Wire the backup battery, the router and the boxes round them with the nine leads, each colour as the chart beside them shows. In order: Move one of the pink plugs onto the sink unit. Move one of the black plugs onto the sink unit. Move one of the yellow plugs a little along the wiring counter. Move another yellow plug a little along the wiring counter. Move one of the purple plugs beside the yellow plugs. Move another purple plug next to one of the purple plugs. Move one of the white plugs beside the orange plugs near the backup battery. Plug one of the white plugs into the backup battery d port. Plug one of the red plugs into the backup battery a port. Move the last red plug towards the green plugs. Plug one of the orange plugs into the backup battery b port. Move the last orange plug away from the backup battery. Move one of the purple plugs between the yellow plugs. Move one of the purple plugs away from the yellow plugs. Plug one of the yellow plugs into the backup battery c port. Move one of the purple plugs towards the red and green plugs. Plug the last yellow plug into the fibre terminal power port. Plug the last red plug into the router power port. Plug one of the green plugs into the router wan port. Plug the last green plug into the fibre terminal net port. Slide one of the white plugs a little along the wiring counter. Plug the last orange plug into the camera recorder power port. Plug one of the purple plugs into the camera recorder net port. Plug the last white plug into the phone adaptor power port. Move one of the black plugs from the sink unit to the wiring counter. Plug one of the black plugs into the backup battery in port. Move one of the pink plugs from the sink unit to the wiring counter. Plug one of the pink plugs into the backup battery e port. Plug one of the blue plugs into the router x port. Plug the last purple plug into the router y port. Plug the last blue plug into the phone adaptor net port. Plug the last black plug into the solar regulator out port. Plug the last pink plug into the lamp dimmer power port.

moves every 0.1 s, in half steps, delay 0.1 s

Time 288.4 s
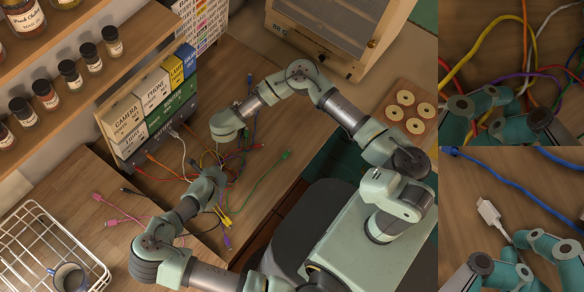C564 R517830443514577563482564425017t500526598i510505646m489503647e566749427 L505829388519577561522436574011t500473600i507498646m494497645e466747300

hold
R506494500 L503500500
R506482500499500498500 L503502500t500499501
R503464497499496498500 Lt500499502
R496448493499490498500t500501501i501500500m499499499 L504502499t500499502
R487440485500480500500m499499499
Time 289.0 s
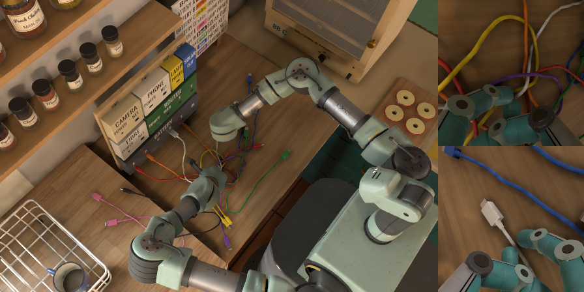C564 R517828443514577562484564425022t500526598i515511649m489505648e566746428 L505830389519577561522436574012t500472601i507498646m494497645e466747300

R482446481500476500500t500501502i497496498m499500499 Lt500501499
Rt500501502m500502500 L503500497t500501498
R494482492t500501503m500502500 L502502499t500501498
hold
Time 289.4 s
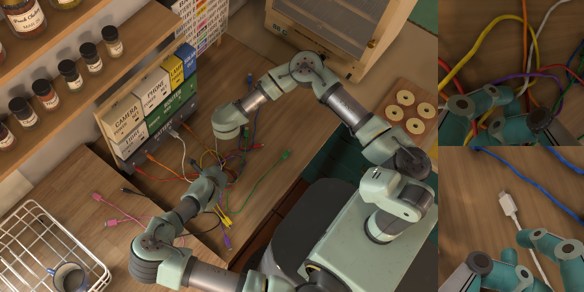C564 R514820441507577564492564424021t500528600i512507647m488505647e567741428 L505830389519577561522436573011t500472600i507498646m494498645e466748300

Rt500499499m500501500
Rt500499499 L504502499t500500501
Rt500499499
Rt500500499 Lt500499502
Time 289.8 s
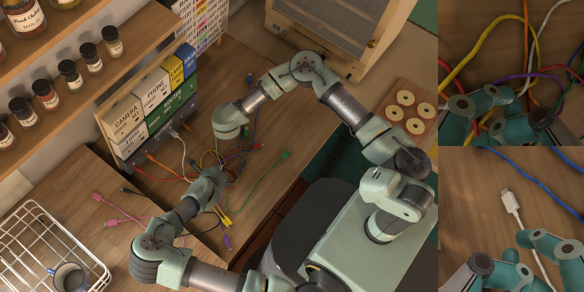C564 R514820441507577564492564423020t500527600i512507647m488506647e567740428 L505830389519577561522436573010t500472600i506499645m494499645e466748300

Lt500499502i498499499
R500496497500498500500 L502502499
R495490494500492500500t500500501 Lt500500498
R487482487501484502500 Lt500501497
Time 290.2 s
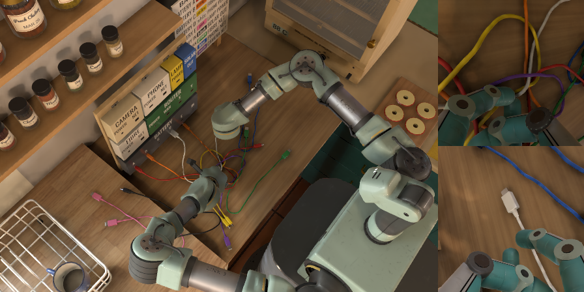C564 R514820441506577564493564423021t500528600i512507647m488506647e567740428 L505830389519577561522436573011t500472602i506499645m494499645e466748300

R475474479501472502500
R464468473501462502500t500500498 L503504500
R457468468501456502500t500499499
R455470465500454500500t500499499 Lt500500501
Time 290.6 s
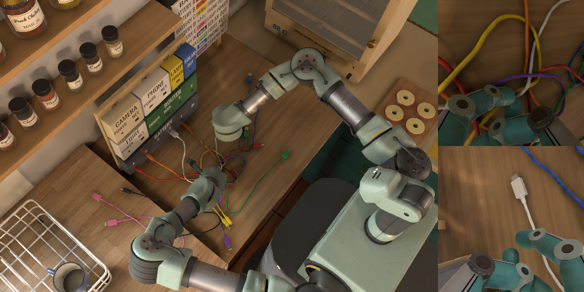C564 R508816437494576564506564424020t500527599i512507647m488506647e567737428 L505830389519577561522436573010t500473599i506499644m494499644e466748300

R455478462500452500500t500500499
R452486462500452500500 Lt500499502
R452492462500452500500 Lt500499502
R452500465500452500500t500500501
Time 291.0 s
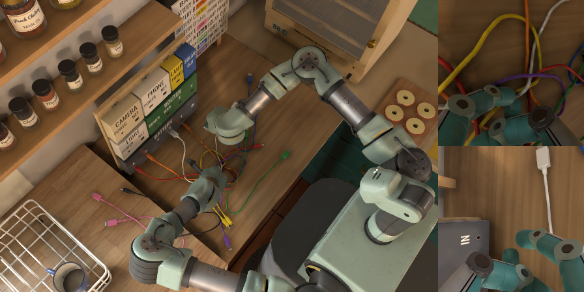C564 R500813431478576561526565428020t500527598i512507647m488506647e567735427 L505830389519577561522436573010t500472601i506499644m494499644e466748300

R455508465498452501500 Lt500500499
R456518469498454501500t500501502 Lt500501498
R461528475500454500500t500501501
R466534481500456500500t500500498
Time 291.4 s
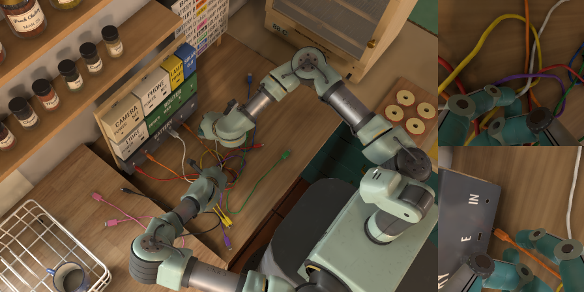C564 R492816426463577553544564437021t500528600i512507647m488506647e567738428 L505830389519577561522436573010t500472600i506499644m494499644e466748300

R477532488500462500500t500499499
R484526493498472501500
Rt500499499 Lt500500501
R499506498501492502500t500500499 Lt500499502
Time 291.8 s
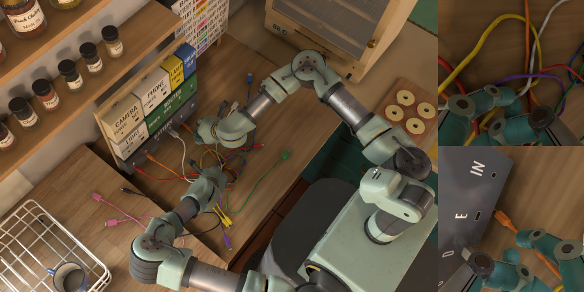C564 R488820424455577545554564446020t500527599i512507647m488506647e569743429 L505831389519577561522436573010t500472600i506499644m494499644e466748300

Lt500499502
Rt500501501
R503498500500500500500 Lt500500498
Rt500501502
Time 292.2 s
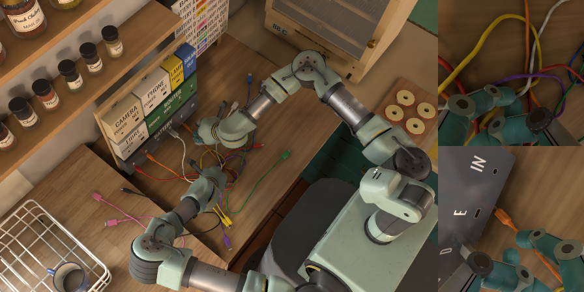C564 R488821424454576545555565447021t500528599i512507647m488506647e569743430 L505831389519577561522436573011t500472602i506499644m494499644e466748300

Lt500501498
Rt500499499i504502500m497502500
Rt500499500
Rt500499499m497502499 Lt500500501
Rt500499499i504502500m496502500
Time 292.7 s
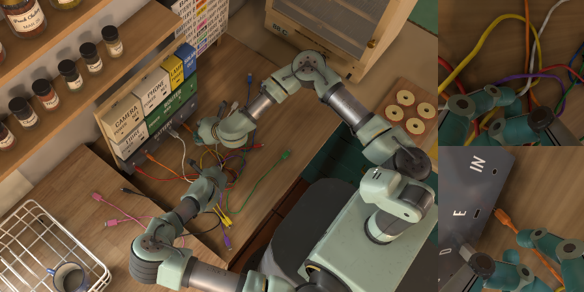C564 R488821424454577545555564447024t500527599i515509647m486508647e569743430 L505831389519577561522436573010t500472600i506499644m494499644e466748300

R502498499t500500499m496503500 Lt500499502
Lt500499502
Rt500501501
Lt500501499
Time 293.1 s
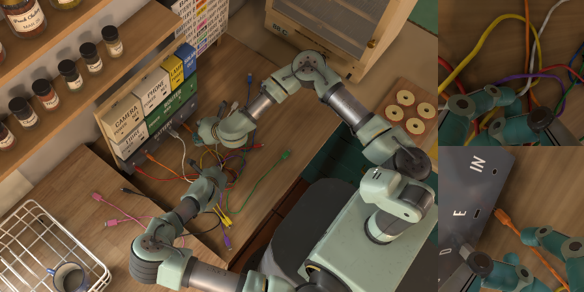C564 R488821424454577545555564447030t500527598i518510647m482511647e569743430 L505831389519577561522436573011t500471602i506499644m494499644e466748300

Rt500501502 Lt500501498
Rt500500502 Lt500501498
Rt500500503
Rt500500502
hold
Lt500500501
Lt500499502
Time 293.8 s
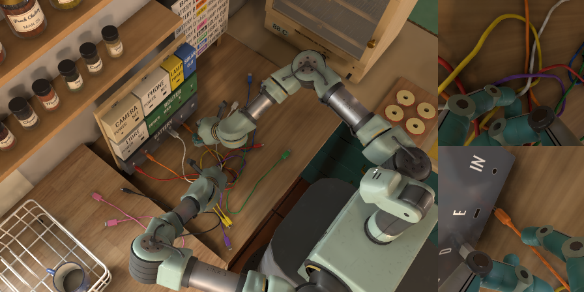C564 R488821424454577545555564447030t500528602i518510647m482511647e569743430 L505831389519577561522436573010t500472600i506499644m494499644e466748300

R500498503
R494502508
R484508516500502500500 Lt500500498
R472516526500504500500 Lt500501498
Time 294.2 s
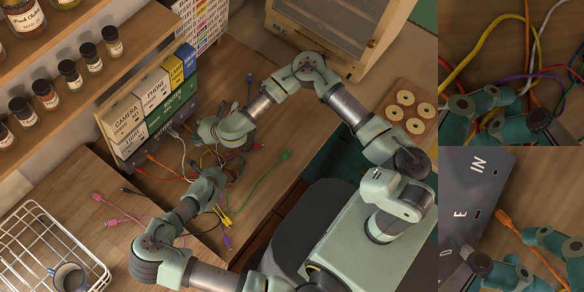C564 R487821425454577545555564446031t500528602i518510647m482511647e569744429 L505831389519577561522436573011t500472601i506499644m494499644e466748300

R463520534498506501500
R457524539498508501500e472534479
R460526536e475532479
R471528527500504500500
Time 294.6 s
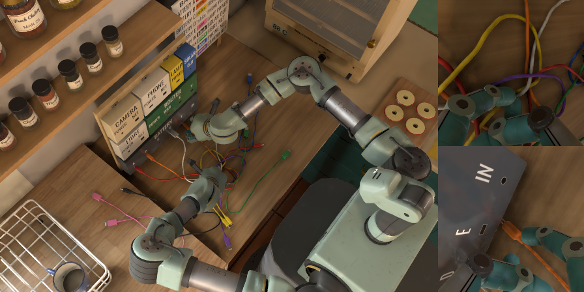C564 R480825430456577546553564444030t500528602i518510647m482511647e565748427 L505831389519577561522436573010t500472600i506499644m494499644e466748300

R483528517 Lt500500501
R494522508500502500500 L504502499t500499502
R498518501
hold
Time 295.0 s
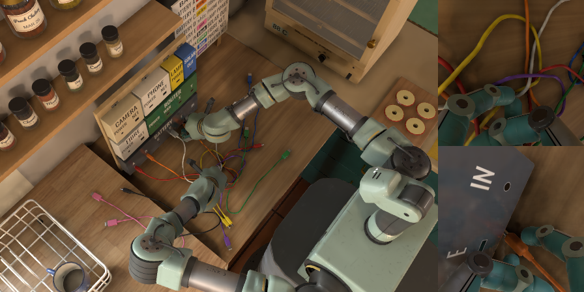C564 R478829433456577547552564443030t500528602i518510647m482510646e563752425 L505830389519577561522436573011t500472602i506499645m494499644e466748300

Lt500500499
Ri501503500m498501501 Lt500501498
Ri501505500m497502501
Ri501506500m496503502
Ri497504501m501501502
Ri487495497m512494497 L503504500
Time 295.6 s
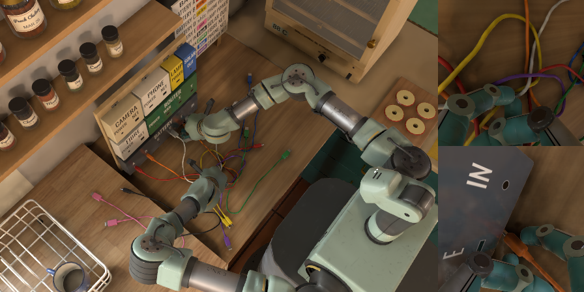C564 R478830433456577547552564444030t500528602i518510646m482509646e563752425 L505831389519577561522436573011t500473600i507499645m494499644e466748300

Lt500499501
L503502500t500499502
Ri493499497m507498497 Lt500499502
Ri493500498m507500498
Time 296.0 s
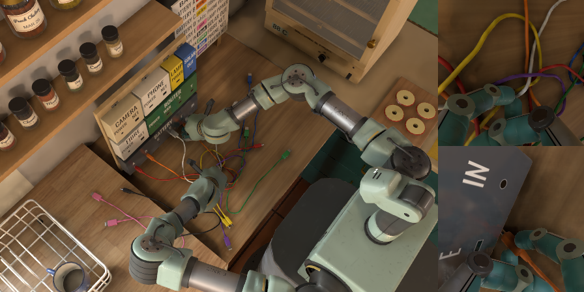C564 R478830432457577547552564443020t500528602i512506645m488505646e563752425 L505831389519577561522436573011t500472601i507499645m494500644e466748300

Lt500501499
Lt500501498
Lt500501498
hold
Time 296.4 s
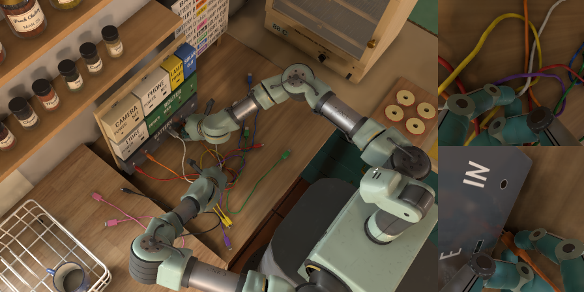C564 R478830432456577547552564443021t500528602i511507645m487505646e563752425 L505831389519577561522436573011t500472600i507499645m494500644e466748300

hold
R506496498 Lt500500501
R509494492
R517490486 Lt500499502
R522482479 Lt500499502
